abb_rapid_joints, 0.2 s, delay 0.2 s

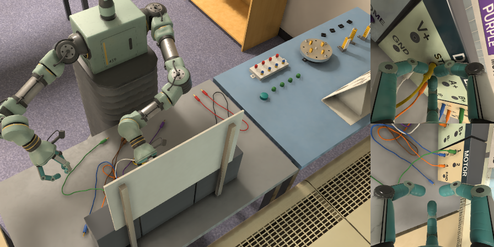R joints 42 66 -5 100 128 -120 86, 492 -450 1088, 46 32 -83, 83 -48 28, 27, tips 0 -22 133, 19 11 132, -19 10 133. L joints 83 -12 -104 74 53 -98 -48, 647 -153 979, 89 1 -46, 46 1 89, 14, tips 0 12 128, 15 -8 133, -15 -8 132. Torso joints 380. Base. Camera 1300 -538 2317, -49 37 -79, 57 82 3
T_ROB_R: MoveAbsJ [41.5,66.4,-4.8,100.4,127.7,-120.3,86.0], vmax, fine, tool0;
T_ROB_R: g_MoveTo 27.2;
T_ROB_R: Set_thumb [0.0,-21.6,132.6];
T_ROB_R: Set_index [18.8,10.8,132.3];
T_ROB_R: Set_middle [-18.7,10.3,132.9];
T_ROB_L: MoveAbsJ [83.4,-11.6,-103.8,74.3,53.1,-98.4,-48.2], vmax, fine, tool0;
T_ROB_L: g_MoveTo 14.5;
T_ROB_L: Set_thumb [0.0,11.6,128.3];
T_ROB_L: Set_index [15.2,-7.5,132.7];
T_ROB_L: Set_middle [-15.3,-7.8,131.8];
Set_torso [380.1];
Set_base [0.0,0.0,0.0];

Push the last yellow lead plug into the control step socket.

T_ROB_R: g_MoveTo 27.1;
T_ROB_R: Set_index [18.4,10.1,132.4];
T_ROB_R: Set_middle [-18.9,10.3,133.0];
T_ROB_L: MoveAbsJ [82.8,-11.9,-97.3,84.0,65.9,-119.6,-34.0], vmax, fine, tool0;
T_ROB_L: g_MoveTo 26.0;
T_ROB_L: Set_thumb [0.0,20.5,131.9];
T_ROB_L: Set_index [18.8,-10.2,132.6];
T_ROB_L: Set_middle [-18.7,-10.9,132.9];
Set_base [-0.2,0.1,0.0];
